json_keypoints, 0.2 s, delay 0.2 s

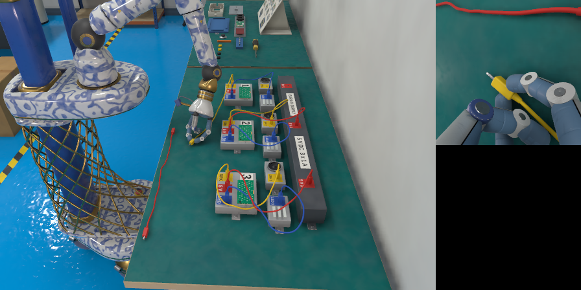R 420 -144 14, -24 -59 -77, 30 71 -63, 18, tips 0 29 102, 12 -1 144, -10 -1 143. Base. Camera 570 -1177 780, -5 79 -61, 100 5 -2
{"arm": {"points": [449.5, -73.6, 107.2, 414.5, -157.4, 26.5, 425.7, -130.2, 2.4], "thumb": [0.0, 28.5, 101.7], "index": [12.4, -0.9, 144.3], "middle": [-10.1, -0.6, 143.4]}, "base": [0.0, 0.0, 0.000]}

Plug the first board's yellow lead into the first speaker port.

{"arm": {"points": [455.4, -62.8, 159.4, 425.9, -139.7, 71.4, 433.6, -122.8, 57.2], "thumb": [0.0, 28.5, 102.2], "index": [-3.7, -3.3, 135.7], "middle": [6.0, -2.3, 135.0]}}
